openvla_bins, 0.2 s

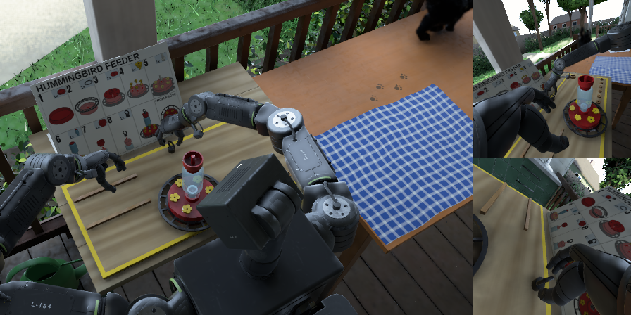R -208 -48 1527, -8 59 81, -100 -7 -5, 33, tips 13 16 105, 20 62 106, 5 62 105, -8 34 56, -18 33 50. L -292 50 1176, 42 59 69, -15 79 -59, 50, tips 13 -8 104, 20 -71 105, 5 -71 105, -8 -34 55, -18 -33 50. Base. Camera 1281, 8 -58 -81

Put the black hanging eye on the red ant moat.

127 135 138 128 128 128 92 128 131 128 128 125 128 128 125 128 128 128 128 128 128 128 128 128 128 128 128 128 158 128 128 128 128 128 128 128 128 128 128 128 128 128 128 128 128 128 128
